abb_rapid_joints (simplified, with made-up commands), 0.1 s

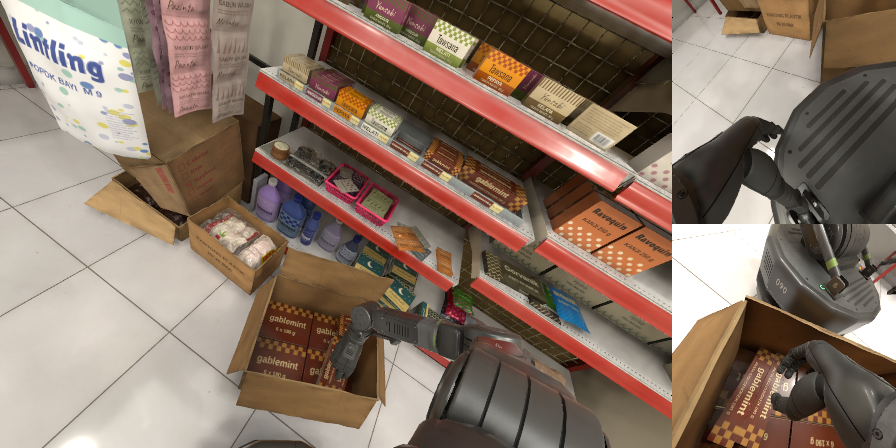R joints -2 53 -16 82 77 -60 -123, 196 -440 232, -2 -23 -97, -41 89 -21, 29, tips 15 26 124, 24 70 125, 6 70 125, -10 40 66, -21 39 59. L joints -26 14 -14 122 9 -47 2, 170 131 305, -35 -13 -93, -91 28 31, 96, tips 15 12 123, 21 -106 124, 4 -106 125, -13 -107 122, -28 -104 102. Torso joints 26. Base. Head -48 29. Camera 287 -69 1048, 30 -65 -70, -66 -67 34
T_ROB_R: MoveAbsJ [-1.8,53.2,-16.2,82.2,76.5,-60.1,-122.9], v10, fine, tool0;
T_ROB_R: g_MoveTo 29.3;
T_ROB_R: Set_thumb [15.0,25.5,123.8];
T_ROB_R: Set_index [23.6,69.5,125.1];
T_ROB_R: Set_middle [6.5,70.1,124.5];
T_ROB_R: Set_ring [-10.3,40.1,65.9];
T_ROB_R: Set_little [-21.5,39.0,59.4];
T_ROB_L: MoveAbsJ [-26.0,14.0,-14.0,121.7,9.5,-47.2,2.5], v10, fine, tool0;
T_ROB_L: g_MoveTo 96.0;
T_ROB_L: Set_thumb [15.1,12.0,123.1];
T_ROB_L: Set_index [21.1,-105.7,124.2];
T_ROB_L: Set_middle [4.0,-106.2,125.3];
T_ROB_L: Set_ring [-12.5,-106.9,121.6];
T_ROB_L: Set_little [-28.1,-104.4,102.2];
Set_torso [25.9];
Set_base [0.0,0.0,0.0];
Set_head [-48.1,28.5];

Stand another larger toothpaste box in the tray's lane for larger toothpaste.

T_ROB_R: MoveAbsJ [2.5,50.7,-21.7,78.5,71.0,-61.2,-128.7], v300, fine, tool0;
T_ROB_R: g_MoveTo 32.0;
T_ROB_R: Set_thumb [15.0,23.2,124.0];
T_ROB_R: Set_index [23.6,70.5,126.1];
T_ROB_R: Set_middle [6.5,71.1,125.5];
T_ROB_R: Set_ring [-10.4,40.3,66.0];
T_ROB_R: Set_little [-21.5,39.0,58.5];
Set_base [0.2,0.1,0.0];
